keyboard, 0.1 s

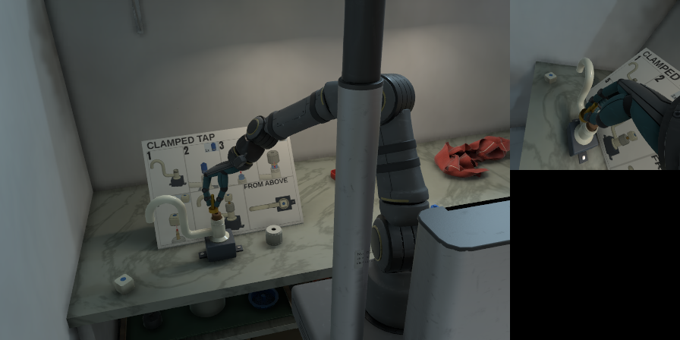R -133 567 936, -18 94 -31, -87 0 50, 4, tips 12 30 105, 20 47 105, 6 46 105. Base. Camera 742, -3 46 89, 100 6 0

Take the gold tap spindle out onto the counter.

> a13 f11 s14 i1 e1 l1 x4
